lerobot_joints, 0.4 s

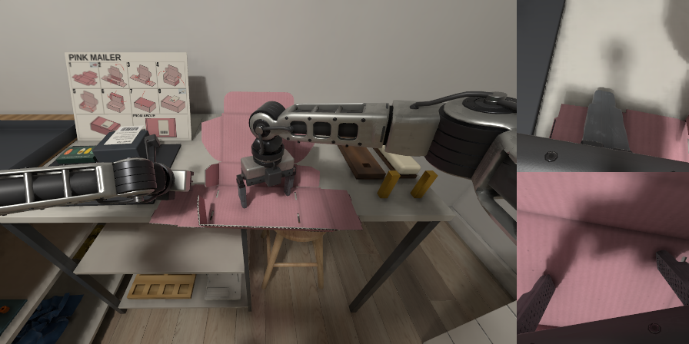R joints 91 13 -101 77 -86 80 -137, 489 -23 795, 0 0 -100, 35 -94 0, 110. L joints 81 53 -100 111 -148 57 -103, 545 206 796, 71 -4 -70, -6 -100 0, 0. Torso joints 296. Base. Head 0 40. Camera 125 -1 1179, 77 -1 -64, -1 -100 0
{"right_j1.pos": 91.1, "right_j2.pos": 12.6, "right_j3.pos": -100.8, "right_j4.pos": 76.6, "right_j5.pos": -86.4, "right_j6.pos": 80.1, "right_j7.pos": -136.7, "right_grip.pos": 100, "left_j1.pos": 80.9, "left_j2.pos": 52.7, "left_j3.pos": -100.2, "left_j4.pos": 111.4, "left_j5.pos": -147.5, "left_j6.pos": 57.1, "left_j7.pos": -103.3, "left_grip.pos": 0, "t1.pos": 296.2, "forward.pos": 0.0, "left.pos": 0.0, "turn_left.pos": 0.0, "pan.pos": -0.4, "tilt.pos": 39.8}

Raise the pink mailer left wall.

{"right_j1.pos": 90.2, "right_j2.pos": 12.4, "right_j3.pos": -101.1, "right_j4.pos": 75.9, "right_j5.pos": -86.8, "right_j6.pos": 79.3, "right_j7.pos": -136.9, "right_grip.pos": 100, "left_j1.pos": 84.9, "left_j2.pos": 57.1, "left_j3.pos": -98.3, "left_j4.pos": 118.0, "left_j5.pos": -140.9, "left_j6.pos": 60.7, "left_j7.pos": -105.8, "left_grip.pos": 0, "t1.pos": 296.1, "forward.pos": 0.0, "left.pos": 0.0, "turn_left.pos": 0.0, "pan.pos": -0.4, "tilt.pos": 39.8}
